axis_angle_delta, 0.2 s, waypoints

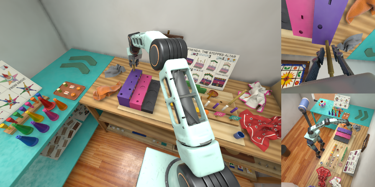R 669 431 200, 35 20 -91, -50 87 0, 32. Base. Camera -8 158 751, 59 19 -79, 30 -95 0

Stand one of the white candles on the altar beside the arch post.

position: -1.4 -0.9 1.0
base: 0.0 0.0 0.0
